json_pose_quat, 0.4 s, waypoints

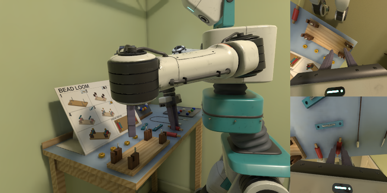R 265 -169 17, -18 11 -98, -52 -86 0, 19. L 380 181 122, 0 0 -100, -38 93 0, 43. Base. Camera 165 774 358, 26 -95 -18, -97 -26 -4
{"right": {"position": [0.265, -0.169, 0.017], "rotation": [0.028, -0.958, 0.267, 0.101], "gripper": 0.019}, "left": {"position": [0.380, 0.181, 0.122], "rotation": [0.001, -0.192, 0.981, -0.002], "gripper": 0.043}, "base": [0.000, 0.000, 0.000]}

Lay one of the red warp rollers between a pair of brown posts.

{"right": {"position": [0.268, -0.161, 0.037], "rotation": [0.027, -0.960, 0.261, 0.101], "gripper": 0.000}}
